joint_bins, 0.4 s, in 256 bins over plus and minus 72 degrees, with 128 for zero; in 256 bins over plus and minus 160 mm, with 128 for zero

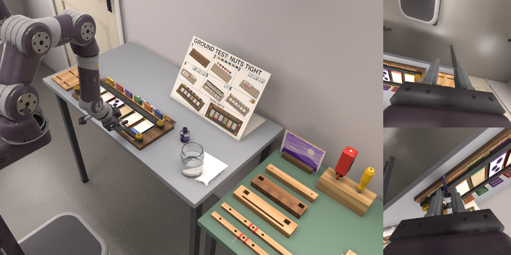R joints -13 36 55 97 -1 -39 37, 410 -105 895, 50 12 -86, 31 90 31, 23. L joints 40 13 44 110 2 12 -39, 276 371 1001, 1 0 -100, -6 100 -1, 37. Torso joints 847. Base. Camera -141 -1007 1828, 54 50 -68, 69 -72 2

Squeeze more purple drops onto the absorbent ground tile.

157 135 114 121 128 169 147 0 145 128 128 127 132 129 140 101 128 128 128 128
